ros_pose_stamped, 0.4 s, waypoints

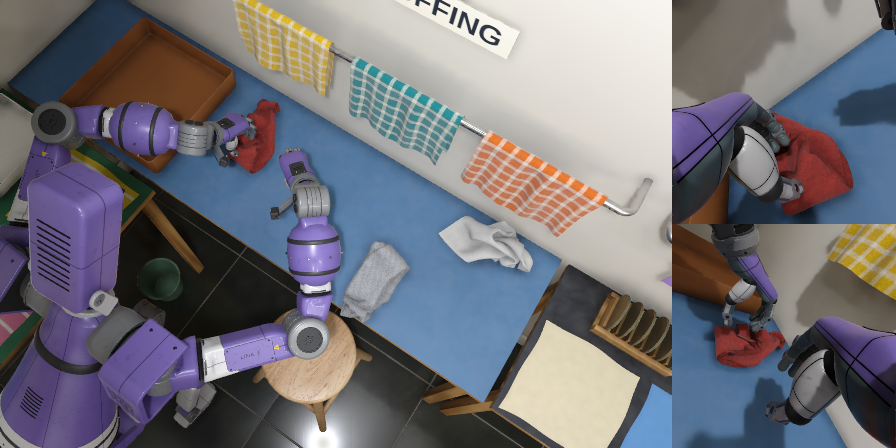R 639 -130 907, 16 22 -96, 59 76 27, 40, tips 15 19 124, 21 74 125, 4 75 125, -12 75 122. L 660 45 855, 8 0 -100, -100 0 -8, 44, tips 15 -17 124, 21 -76 125, 4 -76 126, -13 -77 122. Base. Camera 209 -551 2126, 30 19 -93, 57 -82 1
right_pose: {position: {x: 0.6394, y: -0.1304, z: 0.9070}, orientation: {x: 0.321, y: 0.937, z: 0.130, w: 0.043}}
right_gripper: {position: 0.0401}
right_thumb: {thumb_x: 0.0152, thumb_y: 0.0193, thumb_z: 0.1244}
right_index: {index_x: 0.0206, index_y: 0.0741, index_z: 0.1254}
right_middle: {middle_x: 0.0038, middle_y: 0.0749, middle_z: 0.1248}
right_ring: {ring_x: -0.0123, ring_y: 0.0746, ring_z: 0.1216}
left_pose: {position: {x: 0.6600, y: 0.0447, z: 0.8550}, orientation: {x: -0.706, y: 0.707, z: -0.030, w: 0.028}}
left_gripper: {position: 0.0441}
left_thumb: {thumb_x: 0.0152, thumb_y: -0.0173, thumb_z: 0.1242}
left_index: {index_x: 0.0208, index_y: -0.0764, index_z: 0.1252}
left_middle: {middle_x: 0.0040, middle_y: -0.0764, middle_z: 0.1256}
left_ring: {ring_x: -0.0126, ring_y: -0.0767, ring_z: 0.1218}
base: {forward: 0.0000, left: 0.0000, turn_left: 0.000}

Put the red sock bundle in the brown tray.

right_pose: {position: {x: 0.6394, y: -0.1304, z: 0.9069}, orientation: {x: 0.322, y: 0.937, z: 0.129, w: 0.043}}
right_gripper: {position: 0.0403}
right_thumb: {thumb_x: 0.0151, thumb_y: 0.0193, thumb_z: 0.1242}
right_index: {index_x: 0.0206, index_y: 0.0747, index_z: 0.1252}
right_middle: {middle_x: 0.0043, middle_y: 0.0752, middle_z: 0.1250}
left_pose: {position: {x: 0.6379, y: 0.0385, z: 0.8386}, orientation: {x: -0.691, y: 0.720, z: -0.050, w: 0.046}}
left_gripper: {position: 0.0439}
left_thumb: {thumb_x: 0.0153, thumb_y: -0.0170, thumb_z: 0.1242}
left_index: {index_x: 0.0208, index_y: -0.0765, index_z: 0.1252}
left_middle: {middle_x: 0.0040, middle_y: -0.0765, middle_z: 0.1255}
left_ring: {ring_x: -0.0126, ring_y: -0.0768, ring_z: 0.1218}
base: {forward: -0.0002, left: 0.0000, turn_left: 0.000}
